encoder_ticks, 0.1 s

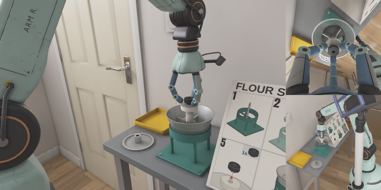R joints -2 15 102 0 54 168, 460 18 201, 1 0 -100, -97 -25 -1, 36, tips 0 -26 146, 23 14 147, -22 13 146. Torso joints 268. Base. Camera 3 -443 457, 50 80 -34, 83 -56 -9
2023,2219,3210,2045,2664,3960,36,0,-26,146,23,14,147,-22,13,146,268,0,0,2048

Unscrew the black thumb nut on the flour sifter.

2023,2219,3210,2045,2664,3966,36,0,-26,146,23,14,147,-23,13,146,268,0,0,2048
